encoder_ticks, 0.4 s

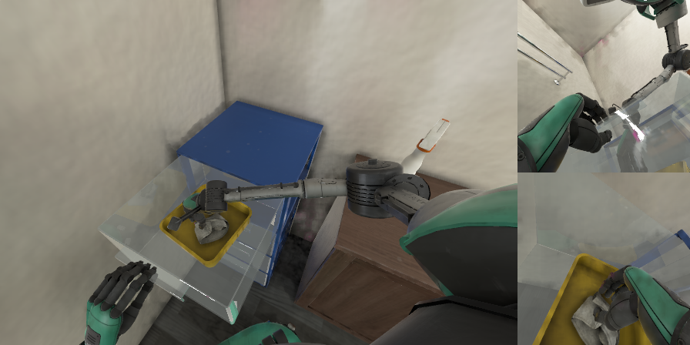R joints 58 32 -85 92 31 -51 55, 494 -25 69, -7 4 -100, 94 35 -5, 26, tips 15 27 124, 21 69 125, 4 68 125, -12 68 122, -27 70 109. L joints -17 36 -25 97 -1 62 23, 334 93 180, 62 -77 -13, -9 10 -99, 16, tips 15 -37 124, 21 -68 125, 4 -69 125, -13 -69 122, -28 -67 109. Torso joints 267. Base. Head -25 41. Camera 119 -35 656, 61 -32 -72, -42 -91 4
2704,2414,1083,3095,2399,1473,2678,26,15,27,124,21,69,125,4,68,125,-12,68,122,-27,70,109,1852,2455,1764,3150,2040,2758,2307,16,15,-37,124,21,-68,125,4,-69,125,-13,-69,122,-28,-67,109,267,0,0,2048,1762,2517

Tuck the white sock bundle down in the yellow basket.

2683,2391,1081,3060,2370,1485,2696,17,15,30,125,21,63,125,4,61,125,-12,61,122,-27,63,109,1850,2459,1764,3155,2042,2749,2312,2,20,-75,103,20,-47,117,5,-57,121,-12,-62,120,-28,-64,109,267,0,0,2048,1762,2517
